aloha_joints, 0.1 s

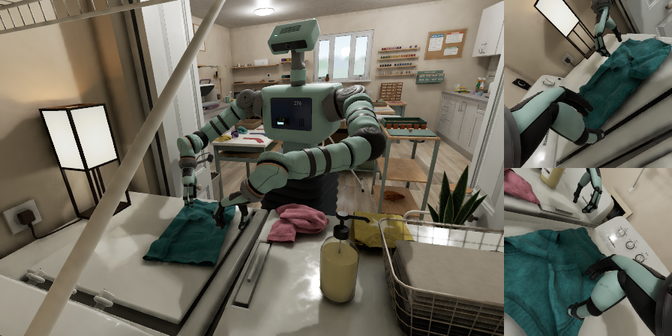R joints 38 46 -34 103 73 -75 31, 512 -168 70, 4 3 -100, 81 59 5, 59, tips 13 4 105, 18 75 105, 4 75 105. L joints 67 38 -59 66 114 -60 -20, 592 83 98, 4 -10 -99, -42 90 -11, 35, tips 13 -15 105, 18 -63 106, 3 -63 105. Torso joints 344. Base. Camera 1011 471 470, -75 -56 -35, -58 82 -6
[1.177, 0.670, -1.033, 1.160, 1.981, -1.039, -0.348, 0.44, 0.013, -0.015, 0.105, 0.018, -0.063, 0.106, 0.003, -0.063, 0.105, 0.664, 0.799, -0.594, 1.794, 1.282, -1.309, 0.539, 0.73, 0.013, 0.004, 0.105, 0.018, 0.075, 0.105, 0.004, 0.075, 0.105, 0.344, 0.000, 0.000, 0.000]

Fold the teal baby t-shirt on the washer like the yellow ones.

[1.177, 0.671, -1.033, 1.160, 1.981, -1.039, -0.347, 0.43, 0.013, -0.015, 0.104, 0.018, -0.064, 0.105, 0.003, -0.063, 0.105, 0.668, 0.779, -0.606, 1.814, 1.297, -1.287, 0.483, 0.72, 0.013, 0.003, 0.105, 0.018, 0.075, 0.105, 0.004, 0.075, 0.105, 0.344, 0.000, 0.000, 0.000]
